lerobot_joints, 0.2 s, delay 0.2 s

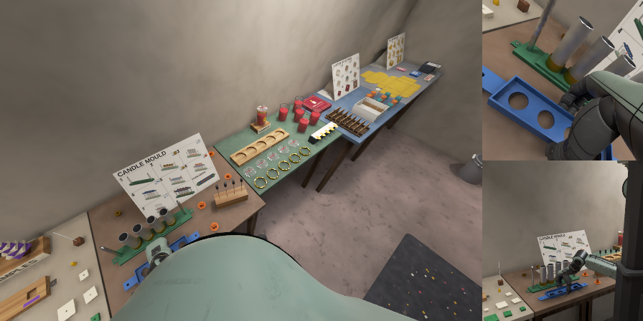R joints -60 -18 120 -19 -71 33, 303 295 22, 0 0 -100, 88 48 0, 55, tips 19 19 149, 31 93 150, 8 93 150, -13 49 77. Torso joints 699. Base. Camera 105 -13 874, 62 -11 -78, -17 -99 0
{"j1.pos": -60.3, "j2.pos": -17.7, "j3.pos": 120.4, "j4.pos": -19.5, "j5.pos": -71.2, "j6.pos": 32.9, "grip.pos": 48, "thumb_x.pos": 19.4, "thumb_y.pos": 18.8, "thumb_z.pos": 148.7, "index_x.pos": 30.6, "index_y.pos": 93.4, "index_z.pos": 150.2, "middle_x.pos": 8.1, "middle_y.pos": 93.4, "middle_z.pos": 149.9, "ring_x.pos": -13.3, "ring_y.pos": 48.8, "ring_z.pos": 77.0, "t1.pos": 699.0, "forward.pos": 0.0, "left.pos": 0.0, "turn_left.pos": 0.0}

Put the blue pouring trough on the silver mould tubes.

{"j1.pos": -60.3, "j2.pos": -17.5, "j3.pos": 122.5, "j4.pos": -19.3, "j5.pos": -73.5, "j6.pos": 32.1, "grip.pos": 35, "thumb_x.pos": 20.4, "thumb_y.pos": 38.8, "thumb_z.pos": 145.7, "index_x.pos": 29.6, "index_y.pos": 82.4, "index_z.pos": 149.1, "middle_x.pos": 8.2, "middle_y.pos": 82.4, "middle_z.pos": 147.8, "ring_x.pos": -13.2, "ring_y.pos": 48.4, "ring_z.pos": 72.9, "t1.pos": 699.1, "forward.pos": 0.3, "left.pos": 0.0, "turn_left.pos": 0.0}
